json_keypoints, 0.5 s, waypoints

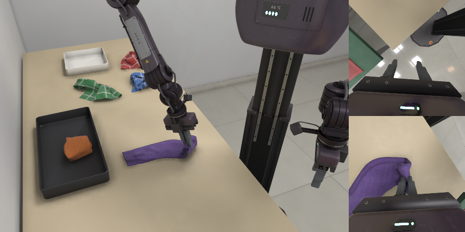R 152 -251 59, 0 32 -95, 2 95 32, 6. L 269 168 181, 0 1 -100, -100 0 0, 52. Base. Camera 942 28 803, -74 -31 -60, -39 92 0
{"right": {"points": [152.1, -288.6, 172.7, 151.9, -263.0, 54.8, 152.4, -238.1, 63.1]}, "left": {"points": [269.5, 167.7, 301.3, 233.1, 168.4, 181.4, 305.5, 168.3, 181.2]}, "base": [0.0, 0.0, 0.000]}

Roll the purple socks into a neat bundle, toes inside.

{"right": {"points": [160.6, -347.8, 149.5, 154.2, -286.8, 45.5, 152.6, -266.4, 60.7]}, "left": {"points": [269.7, 168.3, 301.1, 233.2, 169.0, 181.1, 305.7, 168.9, 181.0]}, "base": [0.2, 0.1, 0.000]}
